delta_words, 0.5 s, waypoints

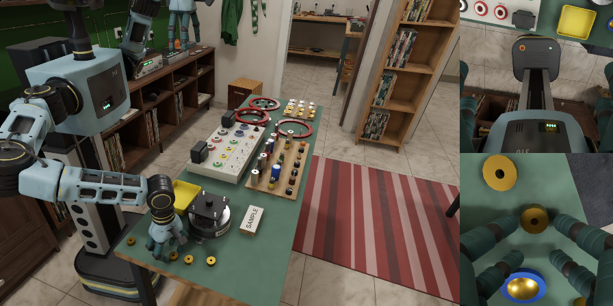R -156 659 476, 0 100 -1, -72 0 -70, 29, tips 18 -23 130, 19 23 131, -19 20 130, -19 -20 130. L -129 171 852, 0 100 0, -19 0 -98, 112, tips 19 66 131, 19 -66 131, -19 -66 131, -19 66 131. Base. Camera 680, 2 56 83, 100 -3 0

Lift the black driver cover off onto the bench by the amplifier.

R right 27 up 99 away 32 cw 25 close 1t500500501i500499501m500502501r500498501 L right 0 tipaway 0 B500500500
